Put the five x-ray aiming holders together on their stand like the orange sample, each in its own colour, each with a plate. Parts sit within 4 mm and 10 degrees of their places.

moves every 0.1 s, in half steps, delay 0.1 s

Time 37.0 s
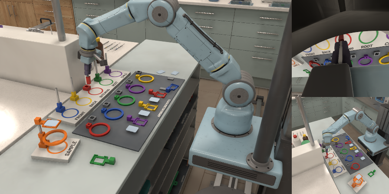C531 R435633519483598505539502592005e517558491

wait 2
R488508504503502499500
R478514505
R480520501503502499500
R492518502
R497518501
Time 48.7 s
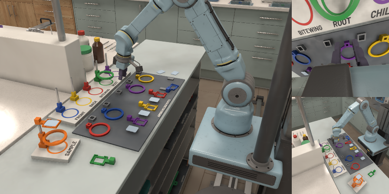C531 R473644525482598508539500592027e538542493

R526518489
R509508497
R500504500
hold
hold
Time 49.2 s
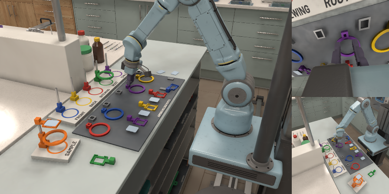C531 R480648523483598507539500592027e541540492

hold
hold
R491508506500498500500
R485518509
R486524510500498500500
R494520506
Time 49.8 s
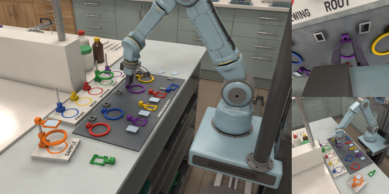C531 R478650524483598507538500593027e539542493

R498512506
R500506504
R501502503
hold
R500500500500500500473
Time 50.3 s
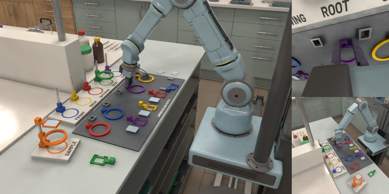C531 R477653525483598507537500593027e536543495

hold
hold
hold
hold
hold
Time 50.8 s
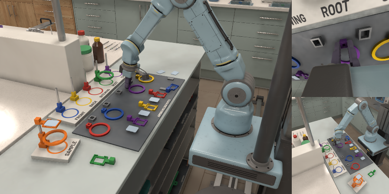C531 R477653525483598507537500593016e536543495

R500486500
R500470500
R498448503
R491432511
R478428531
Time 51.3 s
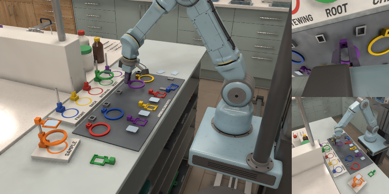C531 R477644526483598507537500593016e540541494

R462434552
R450446566497502501500
R446454570
R444464571
R443468573
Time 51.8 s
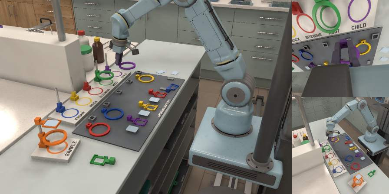C531 R465628541483598506538501592016e539543498

R444468576500502500500
R446468572
R453472562
R462480547
R480488527
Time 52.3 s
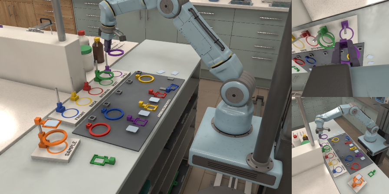C531 R451620560483598506539501592016e527555510

R491496511
hold
hold
hold
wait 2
R501508498
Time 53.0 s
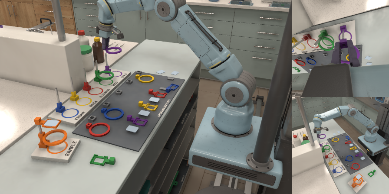C531 R449619562483598507539501592016e525559512

R499516497
R499520497
R500524500
R500532500
R500542500
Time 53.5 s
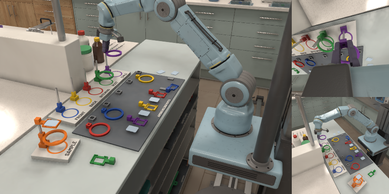C531 R449623562483598507539501592016e524559512

R500550500502500501500
R502552501
R502548501502500501500
R500540500501500503500
R500528500
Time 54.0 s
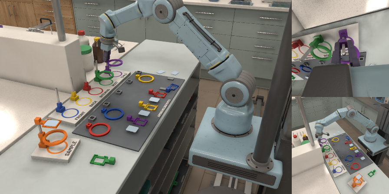C531 R450636562482598507539500592016e523562513

R500516500
hold
R501502498
hold
R500500500
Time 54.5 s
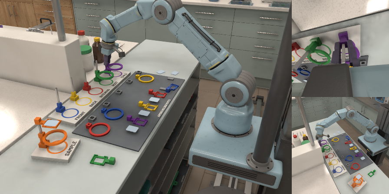C531 R450641562481598508539500592016e522562514

hold
R500500500500500500511
hold
hold
hold
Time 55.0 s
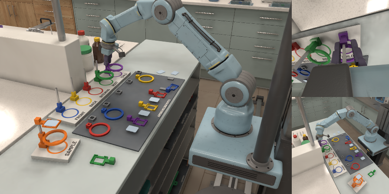C531 R450641562481598508539500592027e522562514

hold
hold
R507492493
R516486486
R528484482
R538490482
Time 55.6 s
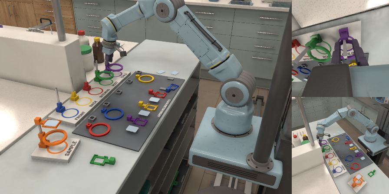C531 R452639560481598508539500592027e524560513

R558500480
R576510478501500498500
R587516475
R591520473
R591522473498500499500
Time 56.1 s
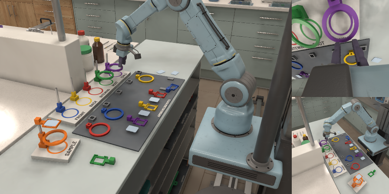C531 R471640554482598508539500592027e535549508

R590524475
R571524479499500497500
R551526483
R527518491
R510508499
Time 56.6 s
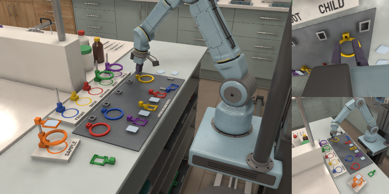C531 R490647548483598507539500592027e545542506

hold
hold
hold
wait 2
R492508505500498500500
R487516509500496500500
